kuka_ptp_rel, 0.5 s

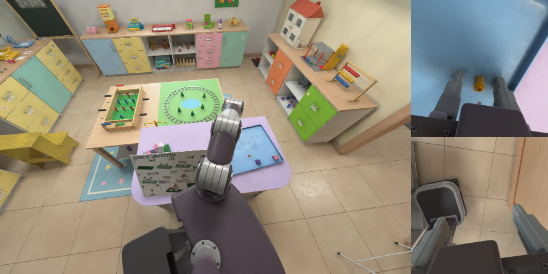R joints 43 17 30 101 0 31 -43, 322 -432 1031, 0 0 -100, 0 -100 0, 94. L joints 48 68 27 56 0 30 131, 371 530 803, -1 -1 -100, 1 100 -1, 45. Torso joints 812. Base. Head 65 56. Camera -28 65 1676, 24 51 -83, 91 -42 0

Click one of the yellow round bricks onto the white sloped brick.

L: PTP_REL {A1 0.00, A2 0.11, A3 -0.11, A4 -0.10, A5 -0.07, A6 0.22, A7 0.07}
L: GRIP(0.0)
